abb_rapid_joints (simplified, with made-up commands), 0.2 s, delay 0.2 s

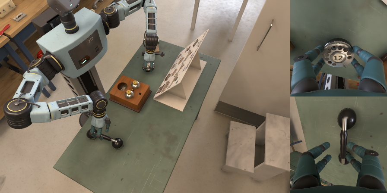R joints 118 51 -126 125 -96 85 144, 406 -254 958, 10 -33 -94, -27 90 -34, 40, tips 19 -28 131, 19 28 131, -19 28 131, -19 -27 131. L joints 88 88 -106 138 -97 78 -5, 293 279 899, -9 -8 -99, 58 -81 1, 66, tips 19 40 131, 19 -42 131, -19 -42 131, -19 39 131. Torso joints 710. Base. Camera 877 -399 1953, -36 39 -85, 78 62 -5
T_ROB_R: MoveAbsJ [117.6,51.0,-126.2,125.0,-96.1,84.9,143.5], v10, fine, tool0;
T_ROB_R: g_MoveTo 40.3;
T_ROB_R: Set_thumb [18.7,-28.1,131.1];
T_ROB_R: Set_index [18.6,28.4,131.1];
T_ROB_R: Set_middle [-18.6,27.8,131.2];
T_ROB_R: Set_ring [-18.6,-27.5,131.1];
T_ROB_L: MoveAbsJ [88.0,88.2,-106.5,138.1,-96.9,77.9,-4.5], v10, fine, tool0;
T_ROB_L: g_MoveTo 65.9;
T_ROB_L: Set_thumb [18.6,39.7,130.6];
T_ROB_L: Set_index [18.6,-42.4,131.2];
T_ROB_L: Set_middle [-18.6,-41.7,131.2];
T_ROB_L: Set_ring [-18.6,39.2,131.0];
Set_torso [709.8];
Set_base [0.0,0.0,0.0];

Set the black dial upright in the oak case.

T_ROB_R: MoveAbsJ [117.6,50.9,-126.2,124.9,-96.1,84.9,143.4], v10, fine, tool0;
T_ROB_R: g_MoveTo 40.8;
T_ROB_R: Set_thumb [18.8,-28.1,131.1];
T_ROB_R: Set_index [18.6,28.9,131.0];
T_ROB_R: Set_middle [-18.6,27.3,130.7];
T_ROB_R: Set_ring [-18.6,-27.4,130.9];
T_ROB_L: MoveAbsJ [97.0,82.6,-95.2,137.8,-81.3,90.1,-1.5], v300, fine, tool0;
T_ROB_L: g_MoveTo 51.3;
T_ROB_L: Set_thumb [18.3,23.7,128.5];
T_ROB_L: Set_index [18.6,-15.4,127.2];
T_ROB_L: Set_middle [-18.6,-15.8,127.1];
T_ROB_L: Set_ring [-18.6,16.5,127.1];
Set_base [0.0,0.1,0.0];
